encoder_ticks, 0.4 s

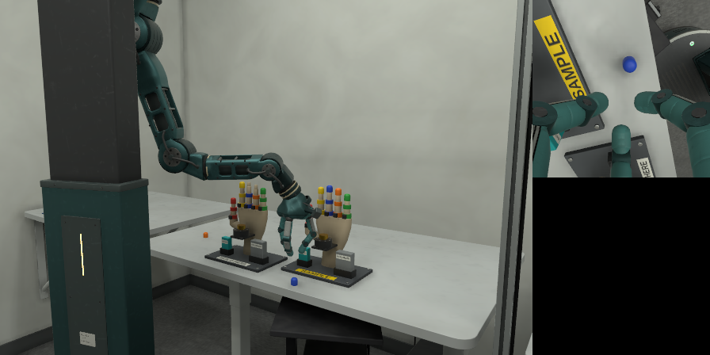R joints 79 11 80 12 -55 161, 178 -414 96, -1 3 -100, -44 90 3, 29, tips 0 -22 152, 20 11 153, -20 12 152. Torso joints 790. Base. Camera -947 -744 459, 93 34 -14, 34 -94 0
2948,2176,2963,2182,1422,3885,29,0,-22,152,20,11,153,-20,12,152,790,0,0,2048

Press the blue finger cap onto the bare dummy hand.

2983,2192,2825,2205,1562,3853,29,0,-22,152,19,11,153,-20,12,152,790,0,0,2048
